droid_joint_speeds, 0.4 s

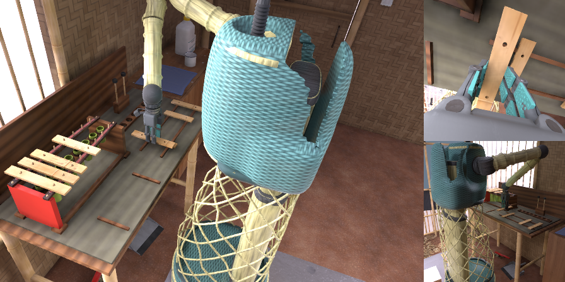R joints 107 22 37 133 67 47 116, 446 -74 102, 0 0 -100, -5 -100 0, 35. Torso joints 829. Base. Camera -58 1007 1084, 16 -75 -64, -95 -28 10

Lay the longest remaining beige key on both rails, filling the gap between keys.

[0.43, 0.01, 0.20, 0.10, 0.65, 0.03, -0.32, 0.75, -0.001, 0.000, 0.000, 0.000]
